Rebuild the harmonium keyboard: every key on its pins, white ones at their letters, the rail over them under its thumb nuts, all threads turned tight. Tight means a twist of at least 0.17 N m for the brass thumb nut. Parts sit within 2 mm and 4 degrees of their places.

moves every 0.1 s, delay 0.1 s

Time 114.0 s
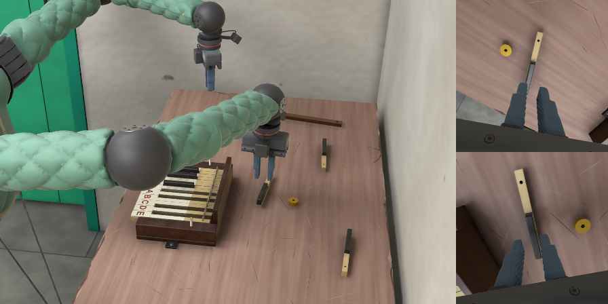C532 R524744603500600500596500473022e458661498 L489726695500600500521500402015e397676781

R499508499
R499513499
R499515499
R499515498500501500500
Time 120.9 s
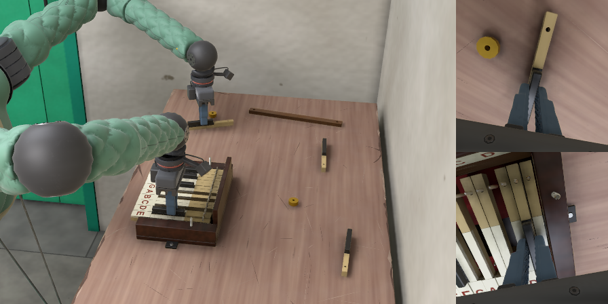C532 R468746570500600500485500401010e432638461 L484754693500600500521500402010e395682782

hold
hold
R499500499500500500510
R499500499500500500505
hold
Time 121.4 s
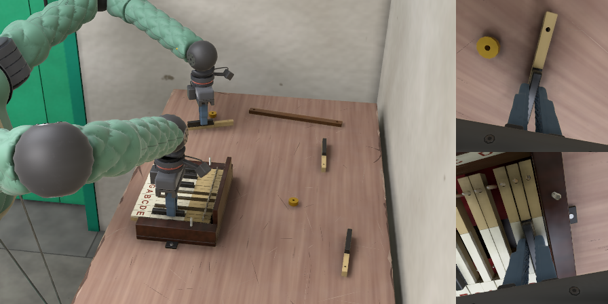C532 R468747570500600499485499401010e432638461 L484754693500600500521500402010e395682782

hold
R499497500 L499497500
R499492500 L499489500
R499486499 L499480498
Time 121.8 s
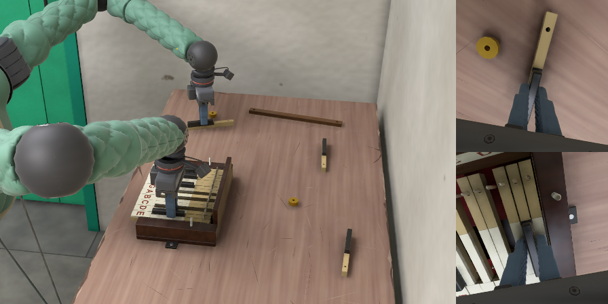C532 R468746570500600499485499401015e432638461 L484754694500600500521500402010e395682783

R504481498501498500500 L498472492500501500500
R510479496501495500500e497495499 L497469484500502501500
R518479494500491500500e499497500 L496470474500503501500
R524479493500488500500e501501501 L495473465500503500500
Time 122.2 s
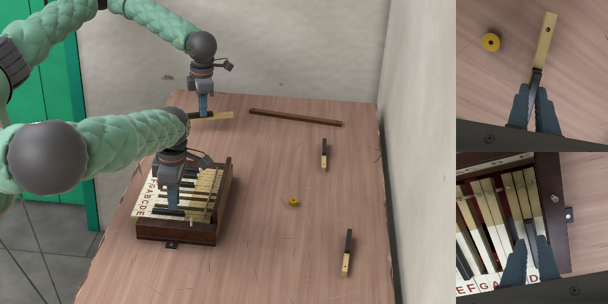C532 R471739569500600500489500401015e429635460 L484743690500600500520500402010e399679781

R533481491500484500500 L494477455500504500500e534476482
R539481489500481499500 L493479447500505500500
R541484488500480499500 L492482443500506501500
R542486488500479500500 L491485442500506501500
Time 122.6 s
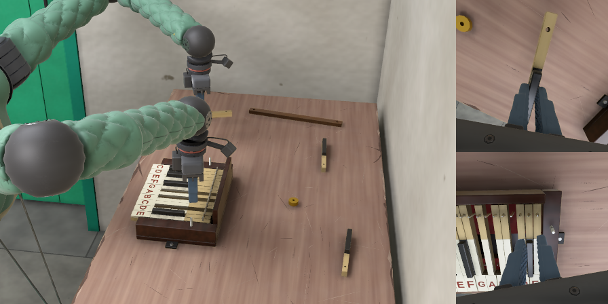C532 R485732566500600500513500401015e430638459 L481734671500600500513500401010e413669773

R541490489500479500500 L492487443500506501500e545476468
R541491489500479499500 L492488443499506500500e543475466
R541492489500480499500 L492488443499505500500e543477462
R542494489500479499500 L491489442499505500500e544480458
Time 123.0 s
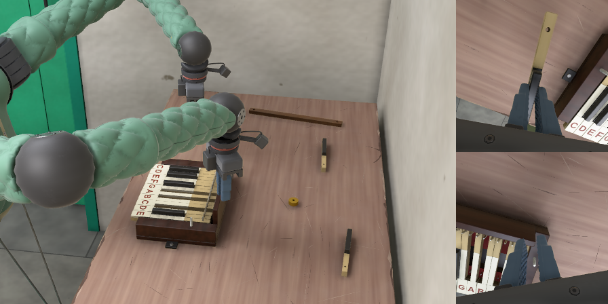C532 R503728561500600500542500409015e433642460 L479730648499600500505500400010e429659760

R542495488500479499500 L492491442500506500500e544481455
R541495488500480499500 L492492443500506500500e542483453
R541497488500480499500 L492493443500505501500e540486452
R541497489500479499500 L492495443499505501500e538487449
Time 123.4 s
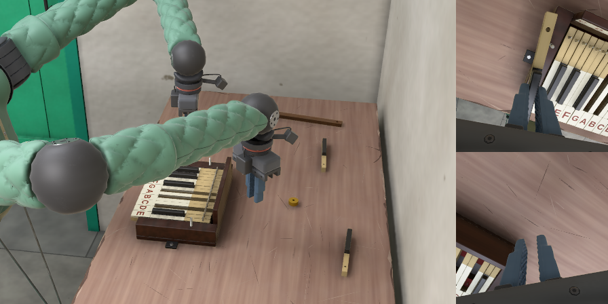C532 R521727557500600500566500425015e438647464 L476726624498600501497500400010e446650741

R541497489500479499500 L492497443499506500500
R542496489499479499500 L492497443499506500500
R541498488499479500500 L492500449500505500500
R541498489500480500500e519517525 L493501457500504500500e525498456
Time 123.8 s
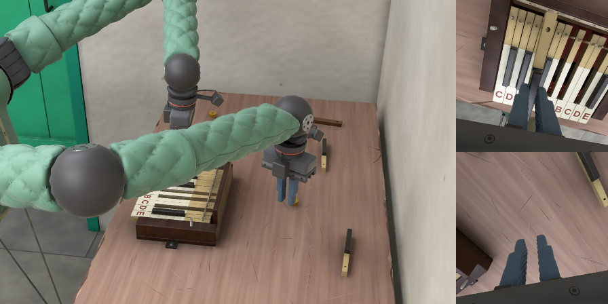C532 R538726552500600500585500448015e444653471 L473726601498600500489500401010e459646721

R536498491500482499500 L495503467500503500500e519500465
R531497492500484499500 L496505476499502500500e514503474
R522497494500488499500 L497508486499501500500
R517498495500491499500 L497511492500501500500
